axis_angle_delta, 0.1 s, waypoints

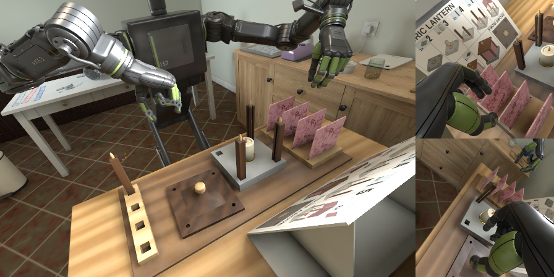R 473 -166 1056, 0 1 -100, 1 100 1, 29, tips 15 16 125, 15 78 125, 7 44 74, -10 40 66, -21 40 59. L 544 261 1035, -11 -21 -97, -86 50 -1, 31, tips 15 -24 124, 24 -69 125, 6 -70 125, -10 -40 66, -21 -39 59. Base. Camera 911 -247 1277, -75 31 -59, 46 88 -12

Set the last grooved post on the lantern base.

right position: -0.4 -8.5 -0.8; rotation: 0.06 0.97 0.22 0.7; gripper: 2.9; thumb: 0.0 0.0 0.0; index: 0.1 0.0 0.0; middle: 0.0 0.0 0.0; ring: 0.0 0.0 0.0; little: 0.0 0.0 0.0
left position: 0.0 0.0 -0.1; rotation: 0.99 0.06 -0.09 0.1; gripper: 3.0; thumb: 0.0 -0.1 0.0; index: 0.0 0.0 0.0; middle: 0.0 0.0 0.0; ring: 0.0 0.0 -0.1; little: 0.0 0.0 -0.1
base: 0.0 -0.1 0.0
